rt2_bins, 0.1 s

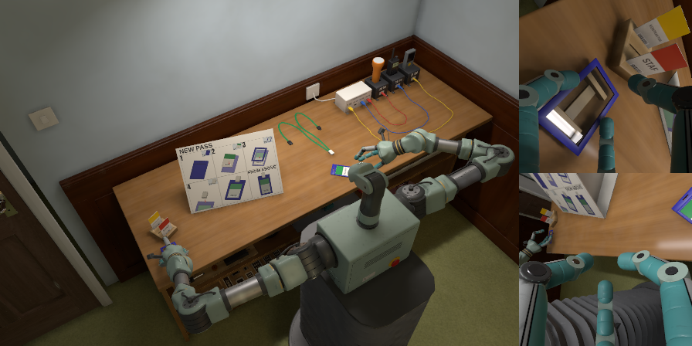R 364 -267 222, 52 66 -55, -34 -43 -84, 30, tips 0 -23 146, 20 12 146, -20 11 146. L 518 551 41, 80 -2 -60, 60 -1 80, 60, tips 0 35 147, 35 -18 147, -35 -18 147. Base. Camera -546 626 1569, 60 -29 -75, -50 -87 -7

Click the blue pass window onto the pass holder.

0 128 128 128 128 128 128 201 128 128 128 128 128 128 128 128 128 128 128 128 128 128 128 175 128 125 128 125 130 127 132 130 127 128 128 128
